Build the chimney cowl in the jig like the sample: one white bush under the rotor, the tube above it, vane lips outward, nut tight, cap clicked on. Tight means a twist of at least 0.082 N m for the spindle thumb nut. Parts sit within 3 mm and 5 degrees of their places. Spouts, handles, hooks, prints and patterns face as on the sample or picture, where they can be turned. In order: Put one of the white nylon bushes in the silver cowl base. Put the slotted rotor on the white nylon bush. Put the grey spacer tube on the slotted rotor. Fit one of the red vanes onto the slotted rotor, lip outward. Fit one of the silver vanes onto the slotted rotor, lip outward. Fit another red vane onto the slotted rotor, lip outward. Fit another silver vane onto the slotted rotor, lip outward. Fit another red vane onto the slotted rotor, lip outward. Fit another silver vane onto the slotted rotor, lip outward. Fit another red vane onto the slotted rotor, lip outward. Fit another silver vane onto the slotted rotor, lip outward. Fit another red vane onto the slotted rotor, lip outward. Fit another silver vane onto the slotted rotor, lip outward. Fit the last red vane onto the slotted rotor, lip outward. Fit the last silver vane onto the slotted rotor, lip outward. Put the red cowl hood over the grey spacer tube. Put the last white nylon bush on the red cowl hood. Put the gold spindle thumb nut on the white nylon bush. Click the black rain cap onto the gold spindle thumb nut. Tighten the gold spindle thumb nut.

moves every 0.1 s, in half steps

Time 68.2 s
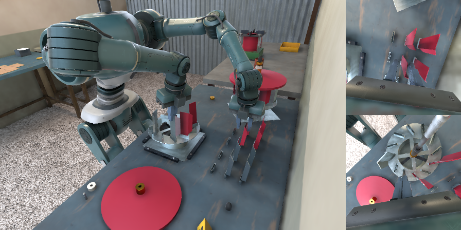C532 R493602407487598517583502556000e455523343 L560621412509598519585502448028e540534468

L498502499500500500472
hold
hold
hold
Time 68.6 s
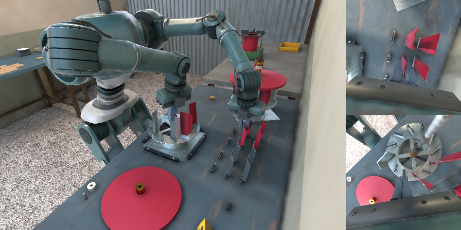C532 R493602407487598517583502556000e455523343 L560621412509598519585502448006e540534468

hold
hold
hold
hold
R497504501500506500500 L502488501
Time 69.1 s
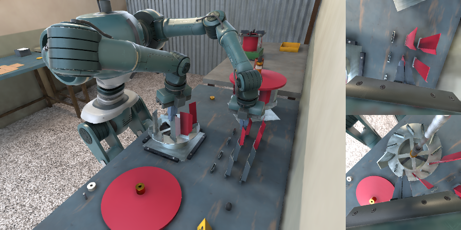C532 R493602407487598517583502556000e455523343 L560621412509598519585502448000e540534468

R491510501499514502500 L500472500500502500500
R479508505499530502500 L493452506499514504500
R469504507499546504500 L484442513499532508500
R466500510499556504500e478484491 L470454527497560512500
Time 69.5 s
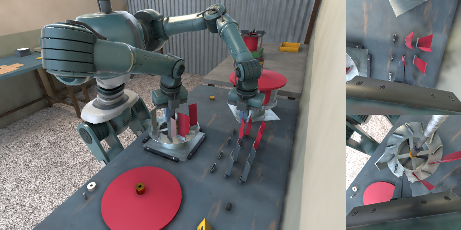C532 R489603408489598519593503537000e453523342 L559612414508598517579504438000e541528472

R470500512500554504500e481482495 L460474536496582516500
R476498512500540504500 L454484542495592517500
R486498508499524502513 L452486541493596517500
R494500504500512500500 L454484542492596514500
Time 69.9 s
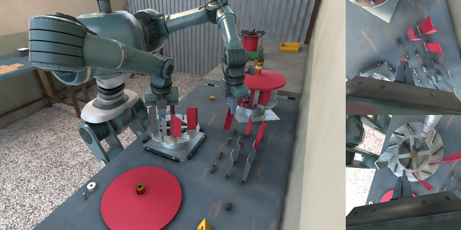C532 R484603410493597521600505507006e450520341 L549607422505600508523507403000e545523487

L454484542493596512500
L452486541493596508500
R500498500 L452486541492596505500
R500488500 L454484542490596505500
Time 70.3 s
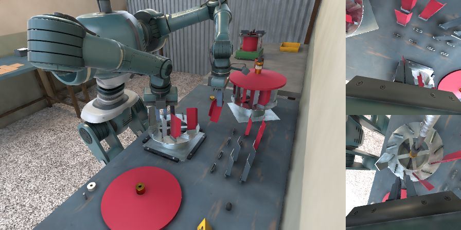C532 R484603411494597522600506505013e450520341 L539604431502600499452500412000e547522502

R503474499 L453486544488598504500e498500566
R505456493 L451486543487598499500
R505444483 L452484541488596497500
R509456456500502500500 L452484539486596497500
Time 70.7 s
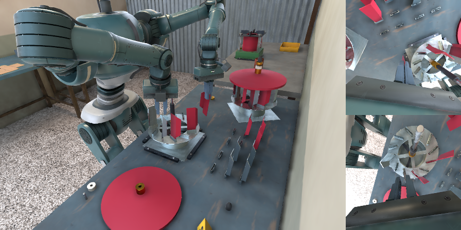C532 R484594409494597522600505505013e445517340 L528600441498599490405494468000e546523516

R520478433500506500515 L452486539485596494500e489506560
R552498428498516499500 L449488525486588492500e491502539
R585514437496524499500 L448490506487578490500e497500514
R605524446496530499500 L453498473490552494500
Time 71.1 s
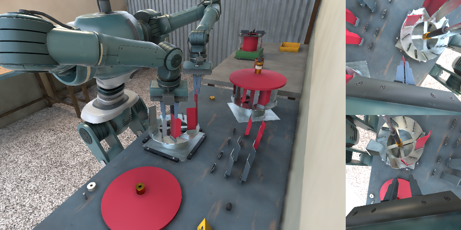C532 R495593394497598521600505494028e441518337 L517597446494598481406501534000e545524525

R609524452497532497500e551514518 L458504447496524499500
R613526454497534497500e556516522 L469506447
R614528456500534496500e560518528 L482504465
R615528459500534496500 L493502484
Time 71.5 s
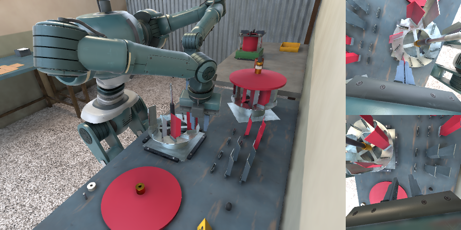C532 R519598384503598521595503470028e453522342 L510598437493598480410502544000e547523512

R608530459498532495500
R588542468500526496500 L500500500498500499500
R565550476500520496500
R537544489499512497500
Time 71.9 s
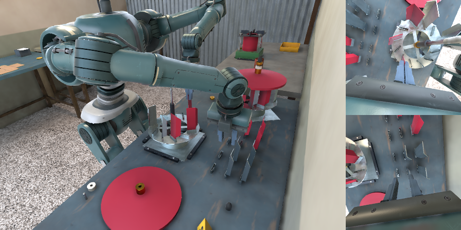C532 R539607377509598520587501451028e464530348 L510598436493598480410503544000e547523511

R514532497 L500500500
R502516501
R499506502
hold
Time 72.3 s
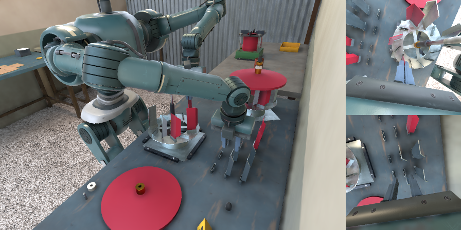C532 R540611376510598519586501450028e465533349 L510598436493598480410503544000e547523511

hold
R500510500 L500504500
R500520500 L500510500
R500530500 L500514500
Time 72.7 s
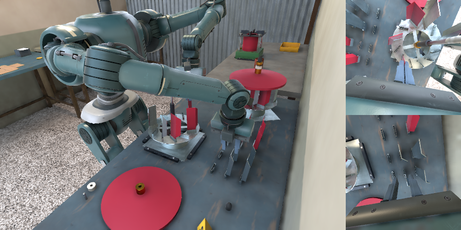C532 R540614377510598519586501450028e466534349 L510600436493598480410503544000e547523511

R500534500 L500514500
R500532500 L500512500
R500524500 L500510500
L500508500
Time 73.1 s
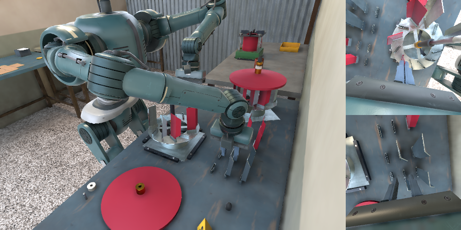C532 R540620376510598519586501450028e467538349 L510602436493598480410503544000e548525511

L500502500500502500500
L500500500
R499500502500500500472
hold
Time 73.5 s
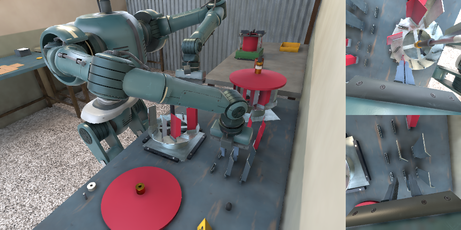C532 R540620377510598519586501450023e467538349 L510603436493598480411503545000e548525511

R500502500
hold
hold
hold
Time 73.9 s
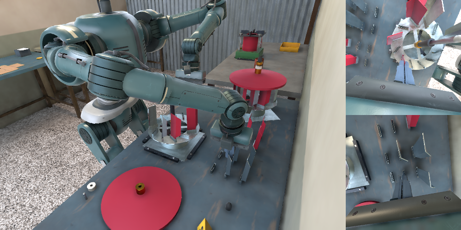C532 R540620377510598519586501450000e467538349 L510603436493598480411503545000e548525511

hold
hold
R500496500 L501504496500506500500
R500492500 L504510491498514499500
R501486498 L507508481499530497500
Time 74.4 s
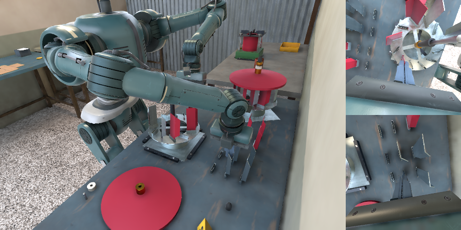C532 R540619377510598519586501450000e467538349 L510604435491598480415503552000e548526510

R500480500 L509502471499548497500
R500472500 L507500466497554497500e501500470
R497468501500498500500 L504500467497552497500
R490464503500492500500 L503500475497540497500
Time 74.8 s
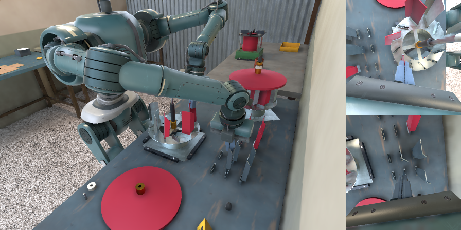C532 R540613377510598519587501451000e466535349 L512604428486597483440506580000e548527504

R482466508498484499500 L501500486498524499513
R470472516497474501500e484474492 L500500494498512499500
R460476521496464500500e484474492
R451480522496458500500e481480488 L498500499
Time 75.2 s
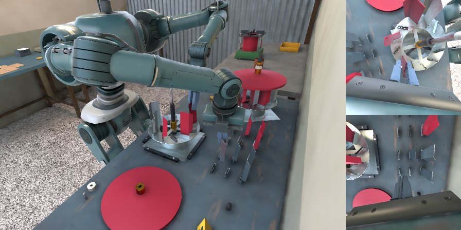C532 R532607380506598518596499471000e462529347 L512604426485597483447507585013e548528502

R446482524497454501500e479482488 L500496500
R445480526499454502500 L500484500
R447480526499454504500 L501472503
R447480525499454502500 L507454509
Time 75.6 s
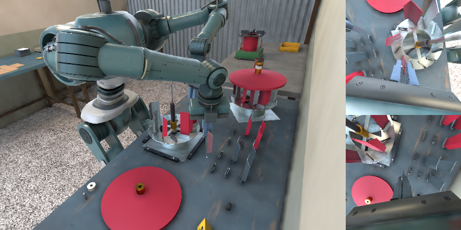C532 R520602386499599517600500507000e458526344 L512600427485597483447507584013e548526503

R447480526501454503500 L519444516502496501500
R447480526501454503500 L546458525506480502500
R447480526501454503500 L571482528511458504515
R451484526501460503500 L574500520517432507500e496488522
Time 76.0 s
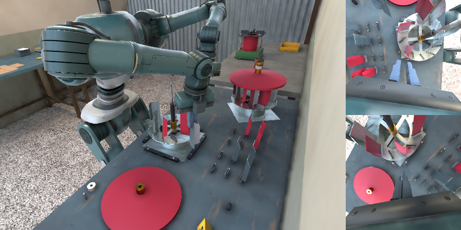C532 R509598392492598516592501540000e454524342 L523592432487598485429501570020e547523511

R455488527503468503500 L564508508521410506500e496482499
R459492529504476501500 L554510500522402504500e498484484
R464496531502482501500 L548512497520402504500e498486478
R470498533502490501500 L548512497517402500500e497486475
